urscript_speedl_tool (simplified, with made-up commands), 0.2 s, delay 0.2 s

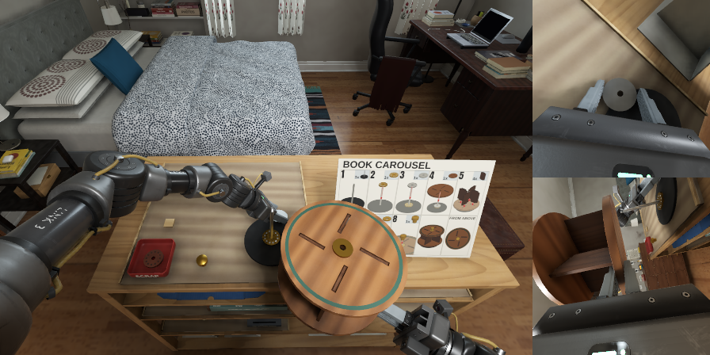R 205 543 175, -82 -1 57, -1 100 1, 12. L 41 704 503, 63 75 17, 44 -17 -88, 59. Camera 736, 0 73 69, 100 0 0

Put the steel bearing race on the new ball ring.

right: speedl(in_tool([0.000, 0.000, 0.000, 0.00, 0.00, 0.00]), a=5)
right: rq_move(255)
left: speedl(in_tool([0.014, 0.002, -0.014, 0.00, 0.00, 0.00]), a=5)
left: rq_move(140)
